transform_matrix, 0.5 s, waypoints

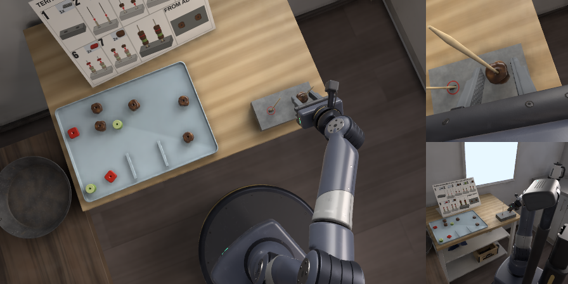R 383 -382 897, 58 -23 -78, -36 -93 0, 40. Base. Camera 360 -41 1869, 10 -7 -99, -66 -75 -1
matrix: 0.730 -0.362 0.580 0.383 -0.282 -0.932 -0.227 -0.382 0.623 0.003 -0.782 0.897; gripper: 0.040
base: 0.000 0.000 0.000

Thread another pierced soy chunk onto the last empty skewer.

matrix: 0.734 -0.362 0.575 0.361 -0.285 -0.932 -0.223 -0.348 0.616 -0.001 -0.788 0.939; gripper: 0.044
